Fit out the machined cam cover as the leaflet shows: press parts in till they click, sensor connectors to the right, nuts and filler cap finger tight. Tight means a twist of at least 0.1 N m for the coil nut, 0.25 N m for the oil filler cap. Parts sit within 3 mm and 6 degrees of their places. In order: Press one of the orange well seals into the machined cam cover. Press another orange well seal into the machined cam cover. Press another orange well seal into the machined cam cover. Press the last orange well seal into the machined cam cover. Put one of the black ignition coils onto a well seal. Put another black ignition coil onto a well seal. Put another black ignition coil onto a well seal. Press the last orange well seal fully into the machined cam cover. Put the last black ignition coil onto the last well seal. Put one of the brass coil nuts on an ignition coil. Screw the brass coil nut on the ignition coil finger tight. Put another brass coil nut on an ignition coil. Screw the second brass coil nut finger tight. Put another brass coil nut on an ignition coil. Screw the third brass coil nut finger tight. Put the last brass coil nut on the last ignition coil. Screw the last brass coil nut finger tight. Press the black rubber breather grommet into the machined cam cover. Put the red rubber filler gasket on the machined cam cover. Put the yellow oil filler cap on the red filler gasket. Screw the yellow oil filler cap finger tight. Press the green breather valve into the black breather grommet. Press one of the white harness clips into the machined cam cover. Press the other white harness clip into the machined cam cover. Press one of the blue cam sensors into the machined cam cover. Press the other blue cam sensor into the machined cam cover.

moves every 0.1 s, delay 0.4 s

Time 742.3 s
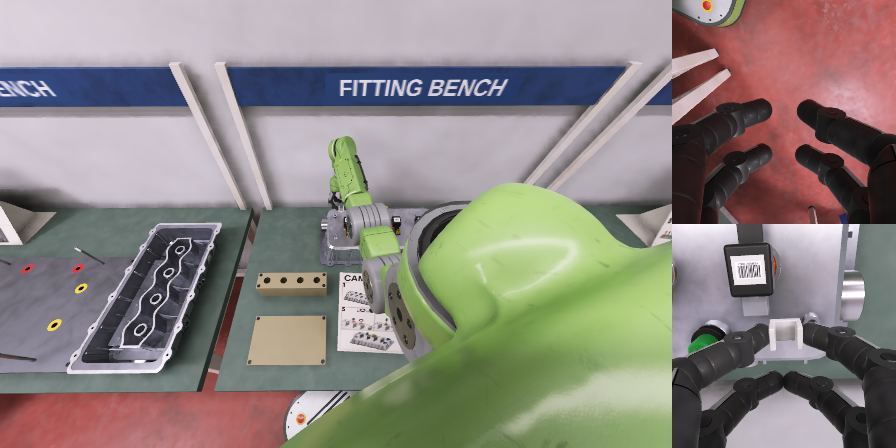C551 R501672409501600499400501500018t519485646i518518647m482507643r482492644e514609333 L378664179500600500452500412016t518516647i518484647m482484647r482517647e447619208 E462552

R501499499501499501500t500509496m500497499r500503499
Rt500508497i500488496m500498500r500501500
hold
R500504498
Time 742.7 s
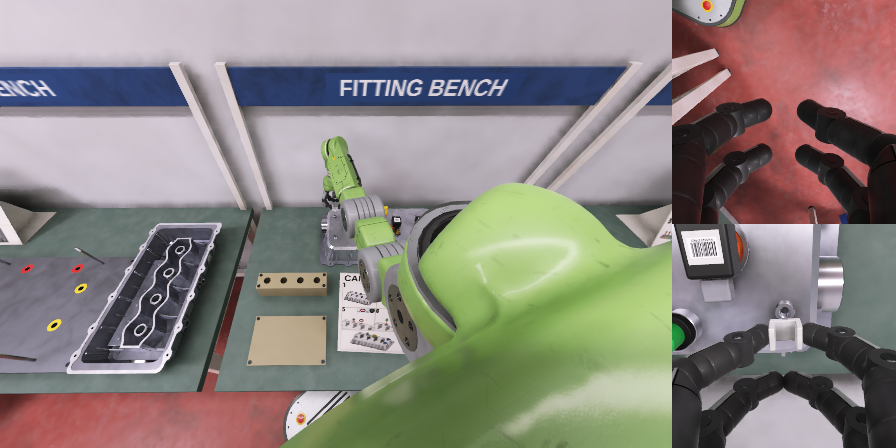C551 R496674411500600500400500500017t519485647i518518647m482506643r482492643e512607336 L378664179500600500452500412016t518516647i518484647m482484647r482517647e447619208 E462552

R500511497
R500514497i500489496m500499499
R501513498t500507498i500490497m500500499r500501500
R501512498m500501500r500499500
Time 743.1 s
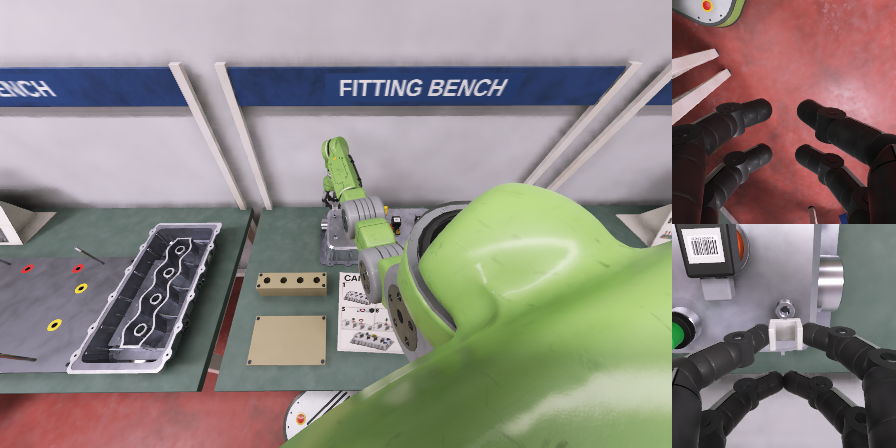C551 R496674411500600500400500499017t519485647i518518647m482506644r482492643e512608336 L378664179500600500452500412016t518516647i518484647m482484647r482517647e447619208 E462552

R500510499i500491497
R500509499t500506497
R500509498i500492497m500501500
R500506499r500499501
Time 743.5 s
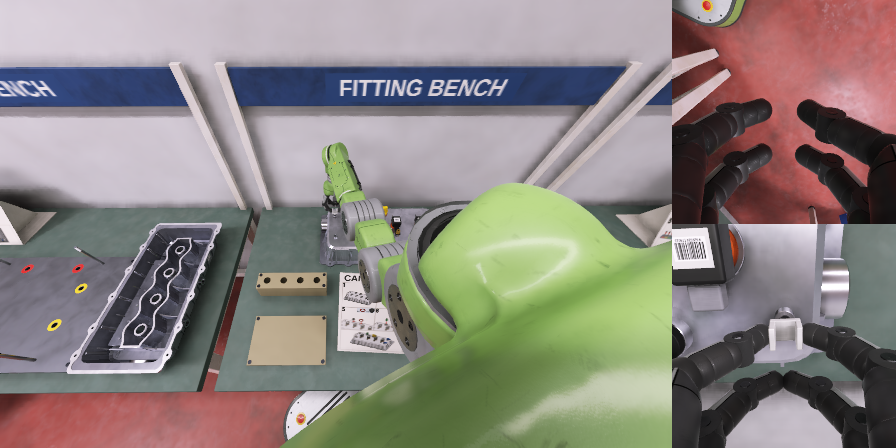C551 R496679411500600500400500499018t519485647i518518647m482506643r482492644e512610335 L378664179500600500452500412016t518516647i518484647m482484647r482517647e447619208 E462552

Rt500509497i500489497m500498499r500503499
Rt500513495i500483494m500491496r500509496
Rt500517493i500478491m500486493r500514493
R501504498t500516493m500488494r500512494
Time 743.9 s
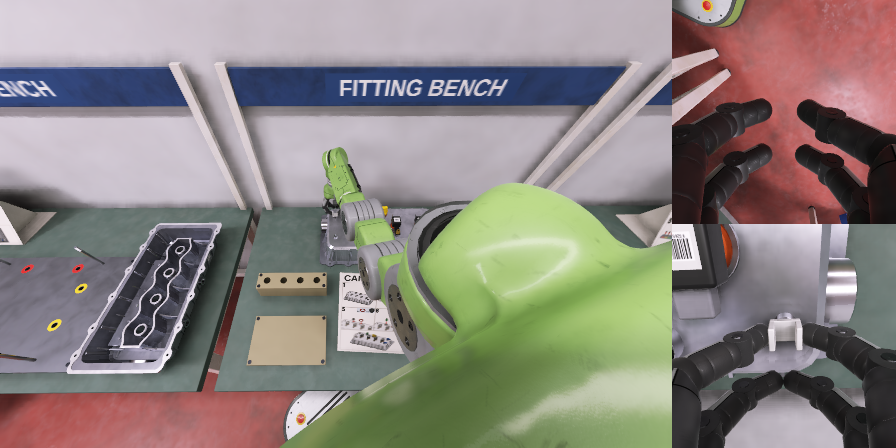C551 R496683411500600500400500499017t519485646i518518646m482507644r482491644e512610336 L378664179500600500452500412016t518516647i518484647m482484647r482517647e447619208 E462552

Rt500515494i500479492m500490495r500510495
Ri500480493m500491496r500509496
R500502498
R500499498t500513495i500481493m500492496
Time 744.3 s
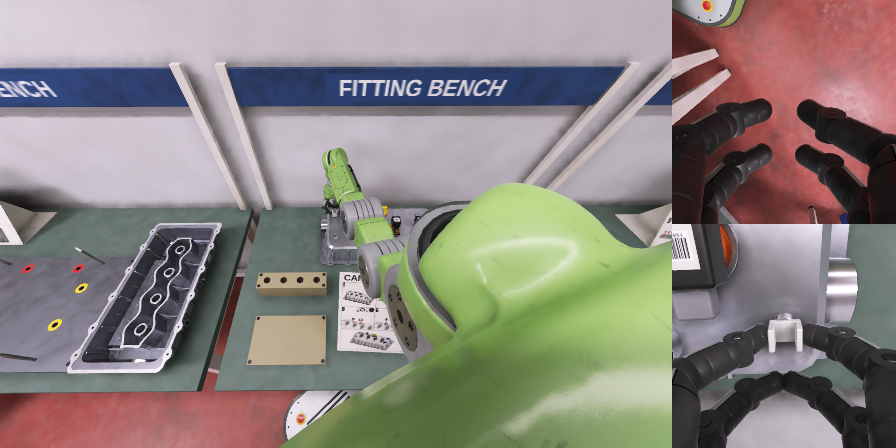C551 R496684412500600500400500499017t519485646i518518646m482505643r482493643e512610337 L378664179500600500452500412016t518516647i518484647m482484647r482517647e447620209 E462552

R500497498r500508496
Ri500482493m500493497
Rt500513495i500483494m500494497r500507497
Rt500512495r500506497
Ri500484495m500495498r500505498
